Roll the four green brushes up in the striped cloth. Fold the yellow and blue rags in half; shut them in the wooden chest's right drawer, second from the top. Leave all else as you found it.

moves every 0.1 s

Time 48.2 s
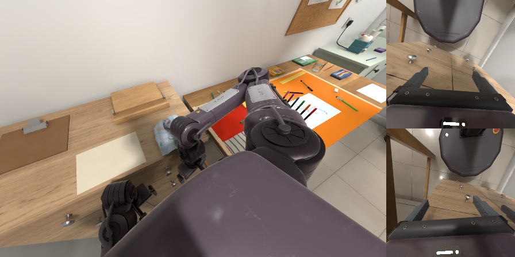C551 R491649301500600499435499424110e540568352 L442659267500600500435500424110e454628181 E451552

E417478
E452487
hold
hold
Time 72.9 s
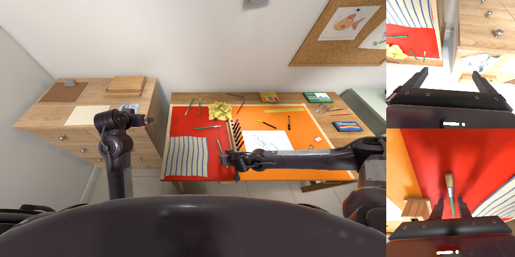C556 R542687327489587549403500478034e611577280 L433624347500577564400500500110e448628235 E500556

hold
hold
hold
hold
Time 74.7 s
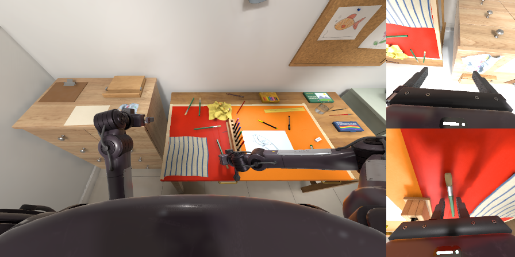C556 R541686327489587548403500478028e611577280 L433624347500577564400500500110e447628235 E500556

hold
R500499499500500500497
R500499499
R499499499500500500497
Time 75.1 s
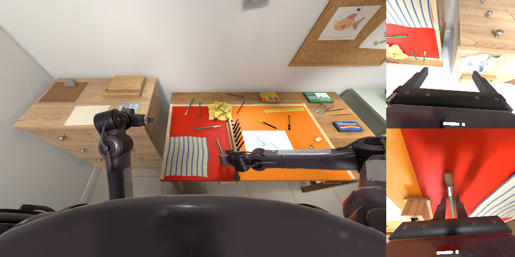C556 R541686327489587548403500478022e611577280 L433624347500577564400500500110e448628235 E500556

hold
R500499499501500500497
hold
R500500499500500500497
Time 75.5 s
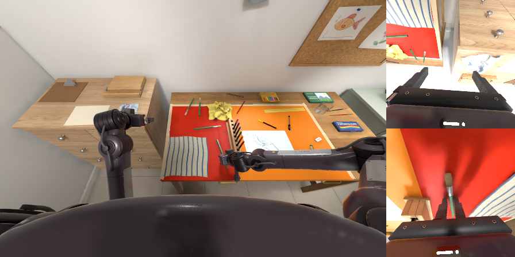C556 R541686327489586549403500478016e611577280 L433624347500577564400500500110e448628235 E500556

hold
R499499500500500499497
hold
R499499499500500500497
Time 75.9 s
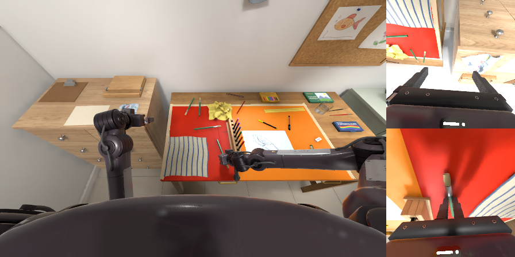C556 R541686327489587549403500478011e611577280 L433624347500577564400500500110e448628235 E500556

hold
hold
R500500499
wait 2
R498496499
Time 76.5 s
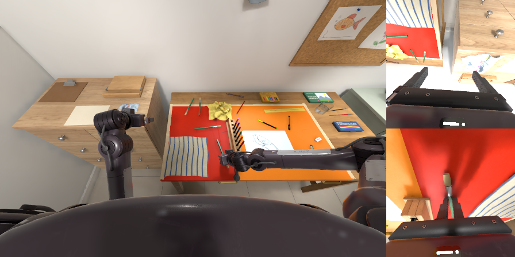C556 R541686327489587548403500478011e611577280 L433624347500577564400500500110e447628235 E500556

R496492499
R494487500500499500500
R492484500500498500500
R489483501500497500500
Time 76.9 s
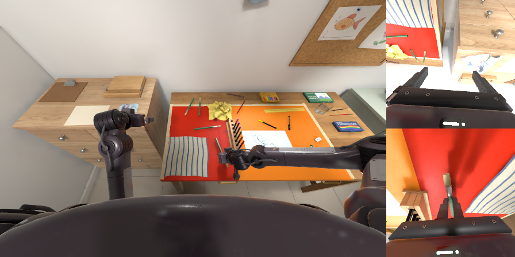C556 R539680327488587548403500476011e611576280 L433624347500577564400500500110e447628235 E500556

R485484501500494500500
R482485503500491500500e496494509
R479487503500489500500e494495511
R477491504500487500500e492497512
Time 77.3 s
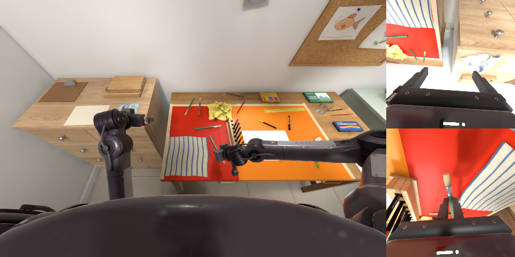C556 R530674329481587546408500462011e610573283 L433624347500577564400500500110e447628235 E500556

R475493505500485500500
R476494506500484500500
R476495505500484500500
R477496506501484500500
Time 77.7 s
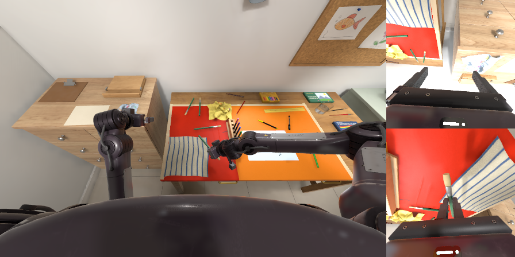C556 R520672332470587540420500440011e606573288 L433623347500577564400500500110e447628235 E500556

R479497505500484500500
R480499504500484500500e488497513
R482501504500485500500e487497513
R483503504500485500500e487499512
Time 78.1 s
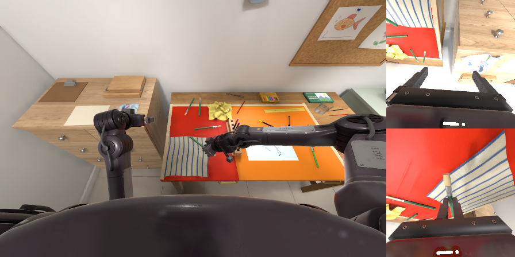C556 R511673334462587532437500423011e601572293 L433624347500577564400500500110e448628234 E500556

R484504503500484500500e488499511
R485503504500484500500e487499511
R485503504500484500500e486499511
R484504503500484500500e483500512
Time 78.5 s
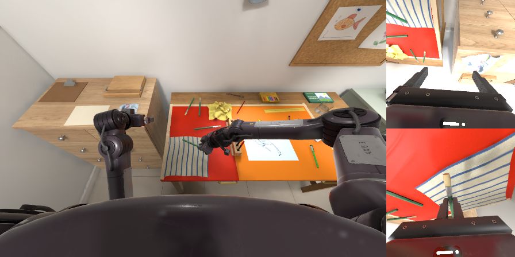C556 R504675336455587521458500409011e595572298 L433624347500577564400500500110e448628234 E500556

R485504503500485500500e482500512
R485503503500485500500
R485503503500484500500
R486504503500485500500
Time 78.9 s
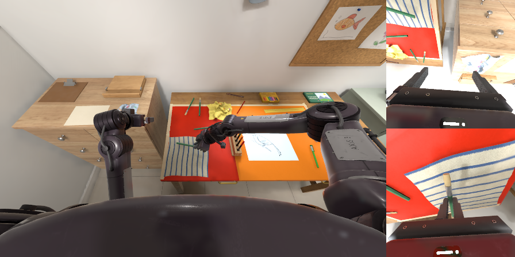C556 R497677338451587509481500402011e587572303 L433624347500577564400500500110e448628234 E500556

R487505503500486500500
R489506502500488500500
R492507502501490500500
R494508501501493500500
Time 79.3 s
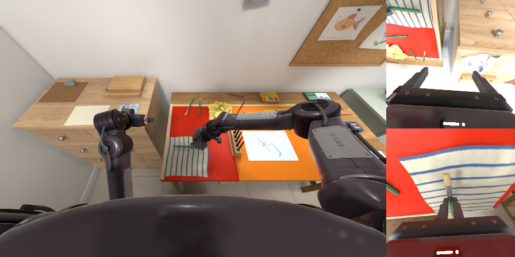C556 R493680339450587501499500400011e580573306 L433624346500577564400500500110e448628234 E500556

R496507500500496500500
R498506499
R500505499
hold
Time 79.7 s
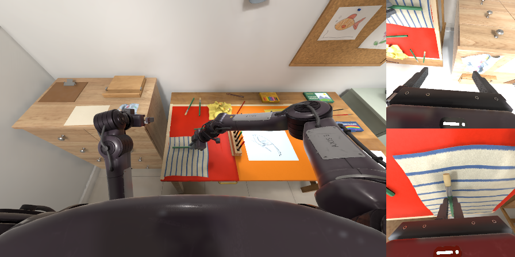C556 R492683339450587499501500400011e577575307 L433624346500577564400500500110e448627234 E500556

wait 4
R501500499
hold
hold
hold
R500500499
R500502499
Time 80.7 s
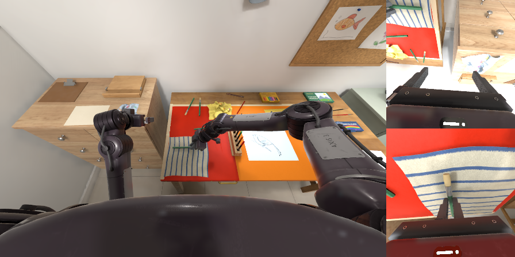C556 R492683339450587500501500400011e577575307 L433624346500577564400500500110e448627234 E500556

R500504499
R500504500500499501500
R500503500
R500502499
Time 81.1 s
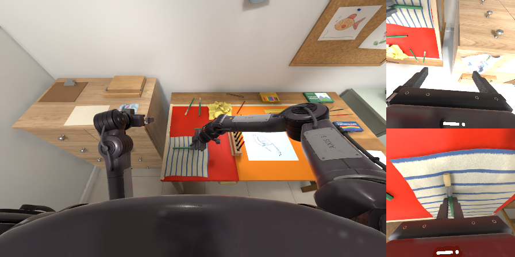C556 R493685339450586499502500400011e576576307 L433624346500577564400500500110e448627234 E500556

R500501499
hold
hold
R500499499500500500513
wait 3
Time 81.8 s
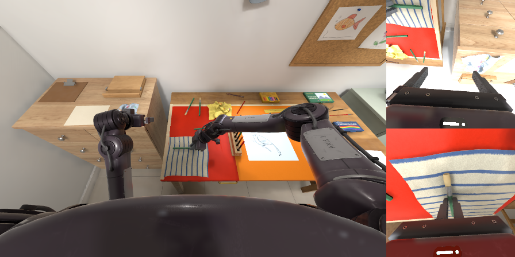C556 R493685339450586499502500400016e576576307 L433624346500577564400500500110e448627234 E500556

hold
hold
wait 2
R500496499
R500492499
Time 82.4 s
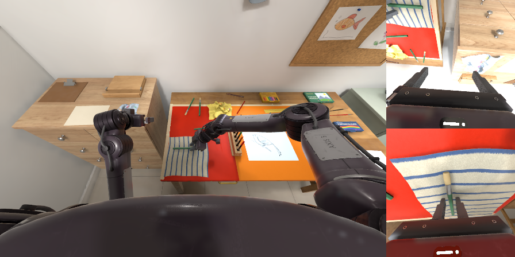C556 R492684339450586499502500400024e576576307 L433624346500577564400500500110e448627234 E500556

R501487500500501500500e503491502
R502484500500502500500e505489502
R503483502501504500500e508490500
R505482504501507500512
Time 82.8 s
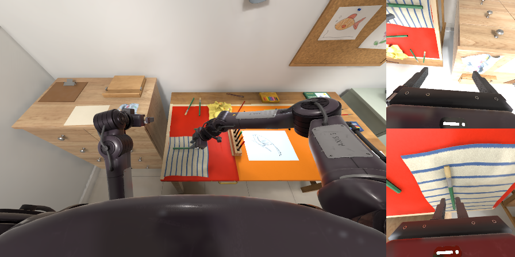C556 R493678340450586502497501400024e579572307 L433624346500577564400500500110e448628234 E500556

R507483505500509501500
R509485507500511501500
R511487509501513501500
R512489510501515501500
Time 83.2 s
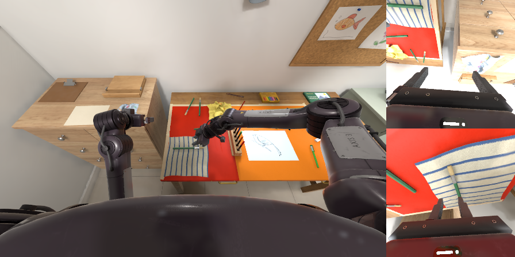C556 R498671344450586512478501402036e586569304 L433624346500577564400500500110e448627234 E500556

R512489511501515502500
R512489511501515502500
R512489511500515501500
R513490510500515501500e509497495
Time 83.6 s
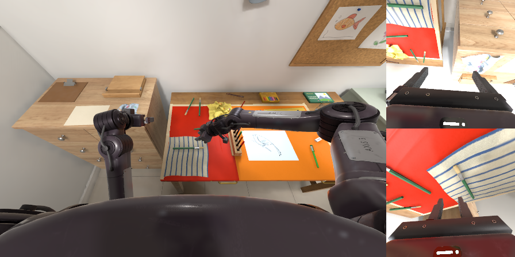C556 R503667349452584524456501410036e592569301 L433624347500577564400500500110e448628234 E500556

R513490511501516502500e510497494
R513489510501515502500
R513489510501515501500
R513490510501515501500
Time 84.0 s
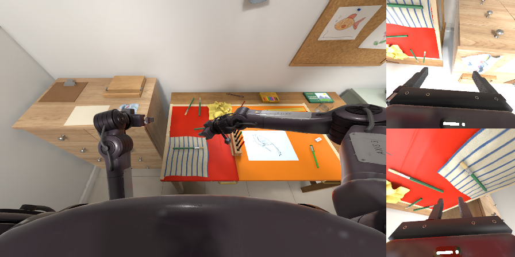C556 R509662354458583536436501423036e597568298 L433624347500577564400500500110e448627234 E500556

R510491509501513501500
R509492507501511501500
R507494505500508501500
R505495503500505500500
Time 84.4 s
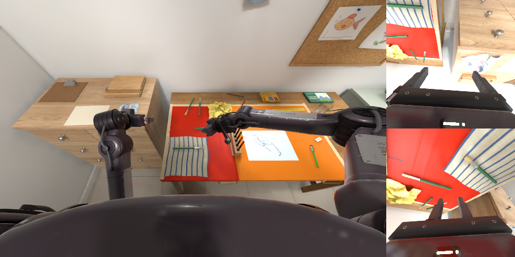C556 R513659358462582543425500434036e599568296 L433624347500577564400500500110e448627234 E500556

R502497501500503500500
R500499500
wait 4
R499499499
hold
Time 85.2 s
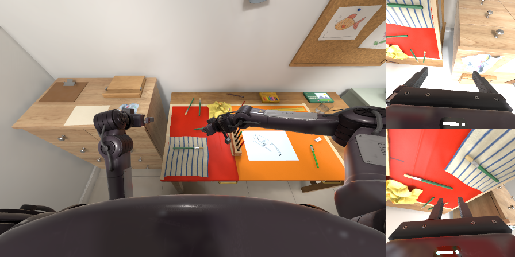C556 R513659358463582543424500435036e599568296 L433624347500577564400500500110e448627234 E500556

R499499499
hold
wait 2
L501498501501500500500
L506493507503501500500
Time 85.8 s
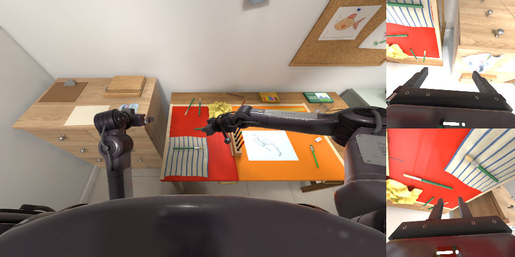C556 R513659358463582543424500435036e599568296 L434623347500576565400500500110e447628234 E500556

L513486515505502500500
L520479522507503500500
L527473527510504500500
L535466531513506499500
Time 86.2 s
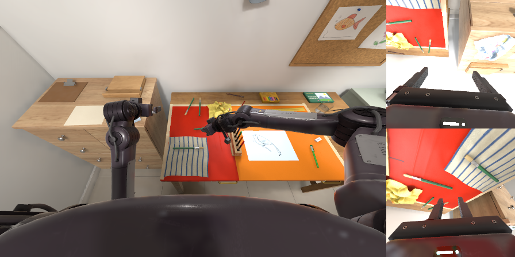C556 R513659358463582543424500435036e599568296 L444613358503567574400499505110e443628242 E500556

L544460532514507499500e489497531
L552457530515509499500e480495535
L557457527516511498500e481492538
L563458522515513498500e483489540
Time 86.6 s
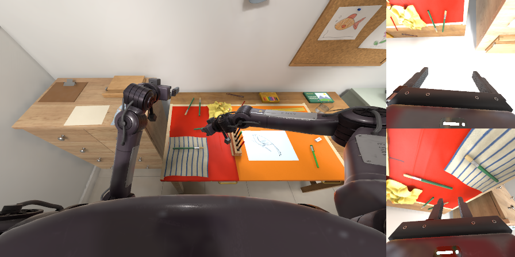C556 R513659358463582543424500435036e599568296 L468594372516548586402498519110e435625257 E500556

L568462516514514498500e482484541
L568471509512515498500e480480541
L564482503508516499500e478476540
L556494499504516500500e478471539
